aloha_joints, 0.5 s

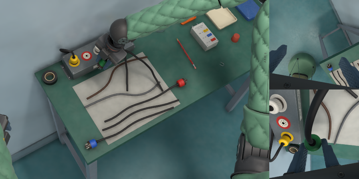R joints -12 134 -2 116 128 -41 138, 680 -487 146, 29 13 -95, -84 50 -19, 30. L joints 116 16 -97 70 -67 98 -125, 875 -35 319, 0 0 -100, 0 -100 0, 110. Torso joints 528. Camera 504 234 1424, 2 -45 -89, -97 -22 9
[2.018, 0.272, -1.701, 1.224, -1.168, 1.705, -2.189, 1.00, -0.209, 2.341, -0.034, 2.026, 2.230, -0.707, 2.412, 0.28, 0.528]

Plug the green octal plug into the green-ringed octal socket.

[2.018, 0.272, -1.702, 1.225, -1.169, 1.705, -2.188, 1.00, -0.369, 2.351, 0.018, 1.817, 2.043, -1.369, 2.662, 0.00, 0.528]
